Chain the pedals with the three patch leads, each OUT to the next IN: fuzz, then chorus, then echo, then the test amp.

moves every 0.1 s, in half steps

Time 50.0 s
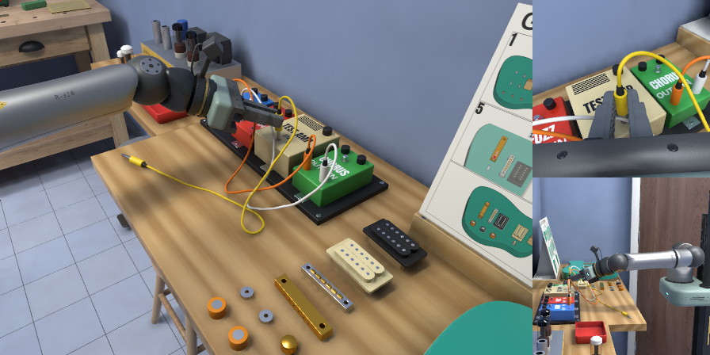C537 R503590407591538516518500402012e391565328

R500532500
R500534500
R500534500500500500500
R500538500
R500532500
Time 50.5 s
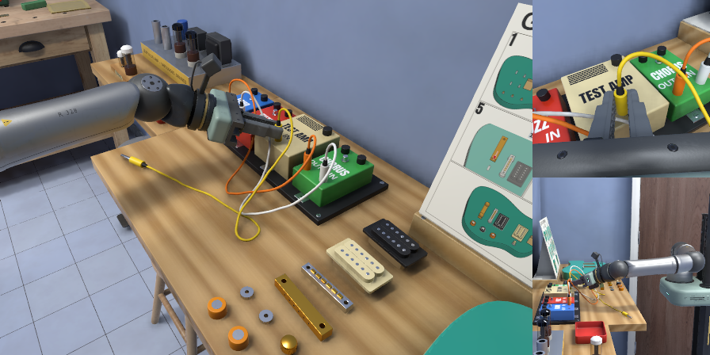C537 R503595407592535517518500402012e390570328

R500530500
hold
hold
hold
R500518500
R500508500
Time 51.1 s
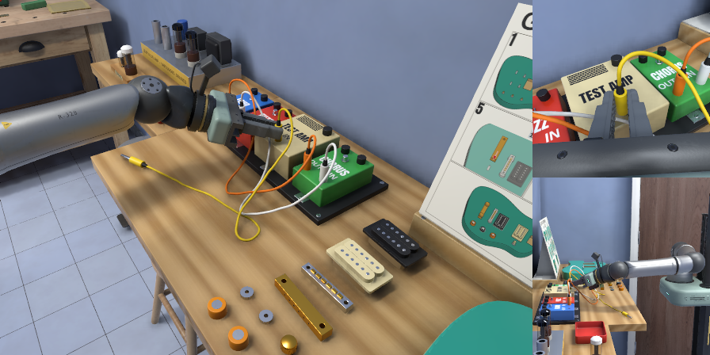C537 R503595407592534517518500402012e390571328

R500502500
R500498500
hold
R498496501
hold
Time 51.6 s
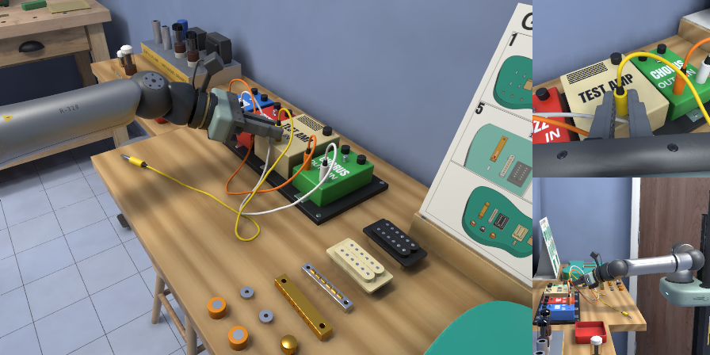C537 R503596407591538516518500402012e391569329

hold
R497498499500500500510
R496498499500500500509
hold
hold
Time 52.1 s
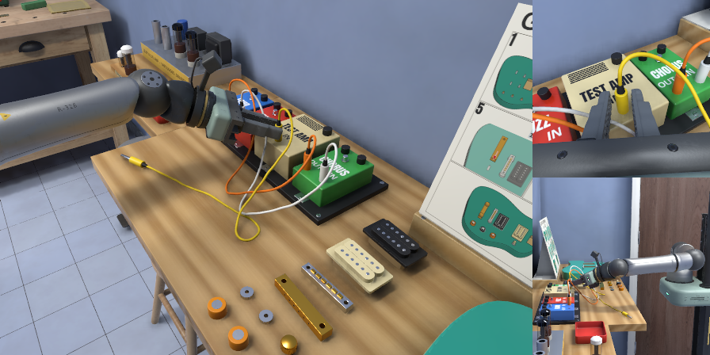C537 R502595407591538516518500402021e390568328

hold
hold
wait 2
R482488498
R462474494501500502500e474488486
R435460491504506518500e474452482
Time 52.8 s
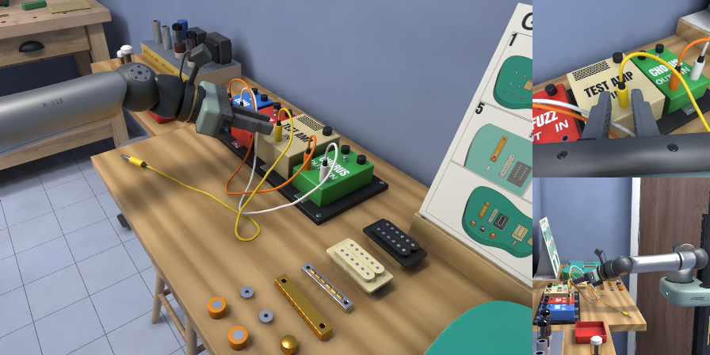C537 R496592406590540516517501401021e387567327

R420452490506514536500e486414478
R414452492510518552500
R418462495511522562500
R420474497511524566500
R421486499512526568500
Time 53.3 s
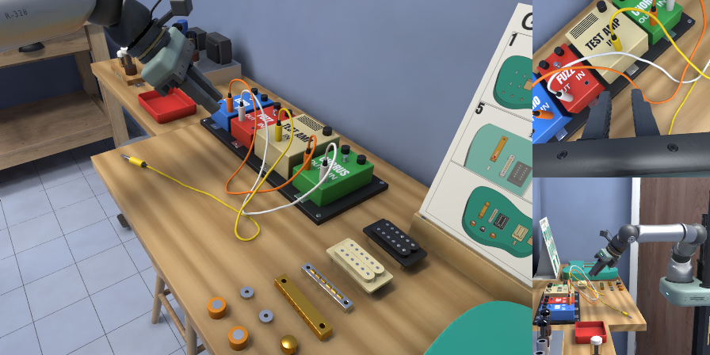C537 R473581405560580507493514401021e391541322

R422502500512526570500
R423516500512524570500
R425530499512524570500e543462495
R428542500512526570500
R430554501512526568500
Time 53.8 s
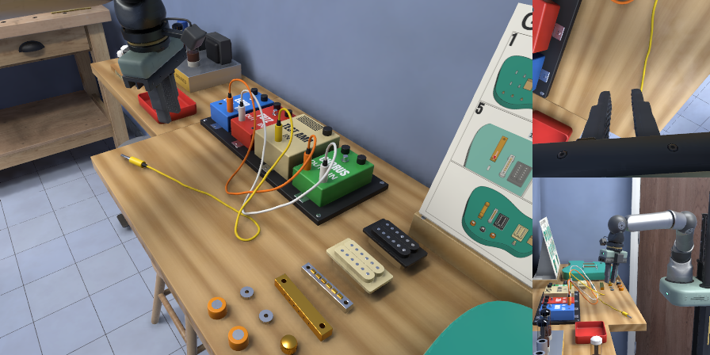C537 R452588405501599511461511409021e404528321

R433562503513524566500
R436570506511518555500
R448572508508514540500e510512511
R463558509504508522500
R481540507
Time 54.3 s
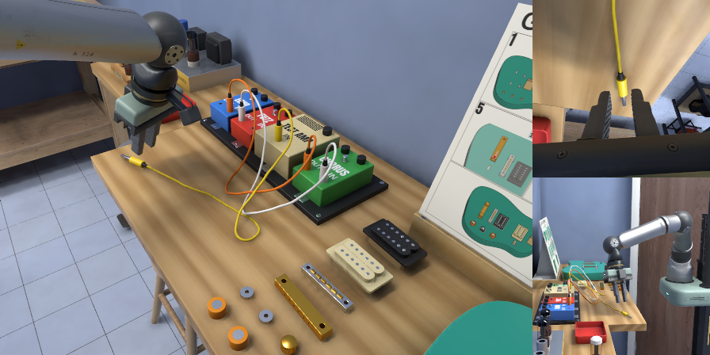C537 R438605407468592521447500415021e409527322

R492518503
R498506501
R500500500
hold
R500500500
R495510504
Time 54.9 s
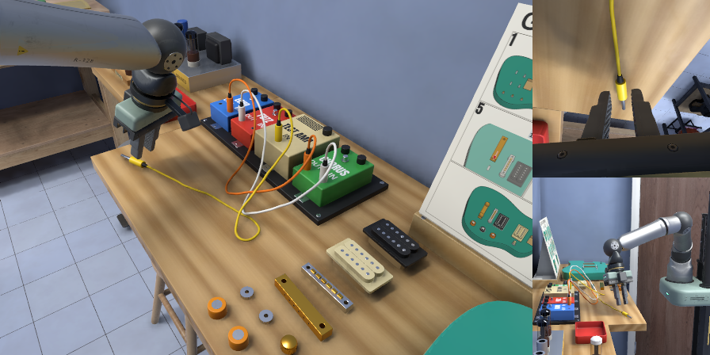C537 R438607407467592521447500415021e408528323

R489520506
R486532509
R484536510
R487532507
R492520503
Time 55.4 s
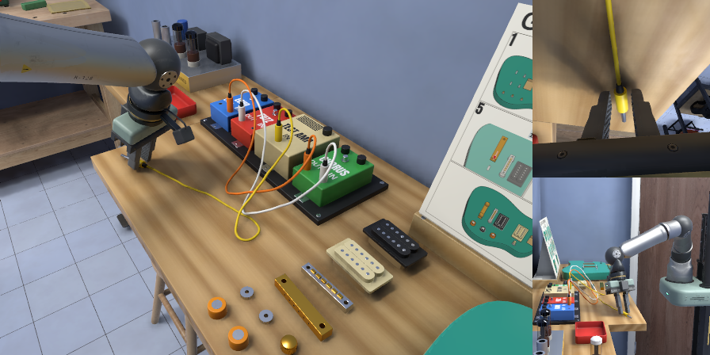C537 R434615409467592521447500415021e408532325

hold
hold
R501500502500498500479
hold
R500500500500500500500
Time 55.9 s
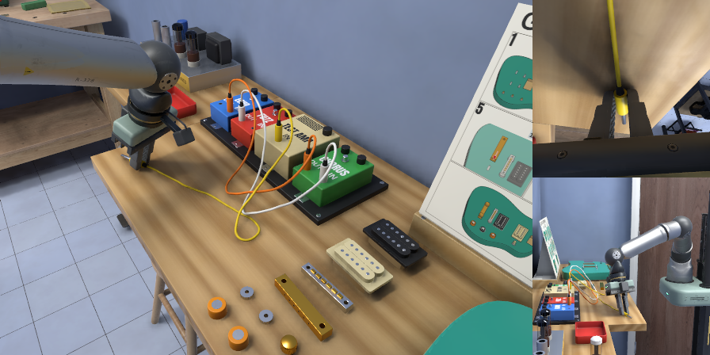C537 R434616410467592520448500415013e408533325

hold
hold
hold
R500480500e494496496
R501458502501498496500
R505436509502486476500
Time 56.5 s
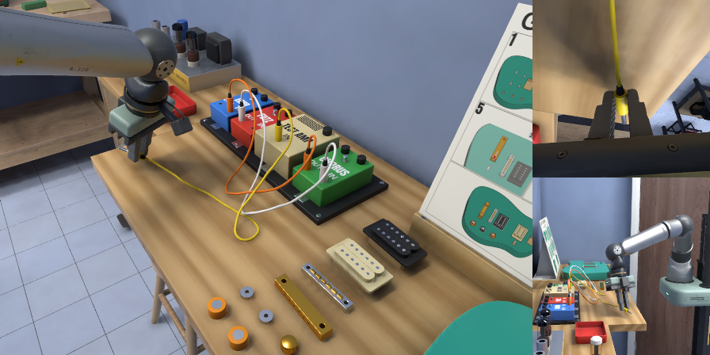C537 R434610410470593520449502414013e407532324

R512422515504474456500
R516422522504468446500
R523432530504466441500e462516494
R529446539504466441500
R530458542506466440500
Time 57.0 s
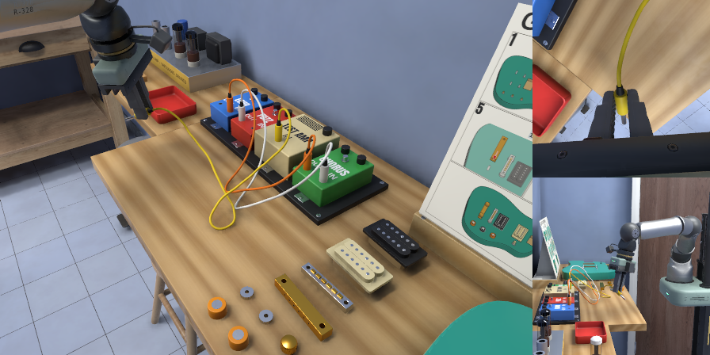C537 R440591418516596521486523404013e398533322

R533468545506464439500
R534476547506464439500
R535482551506464439500
R537486550506464439500
R540488552506464439500e468558505
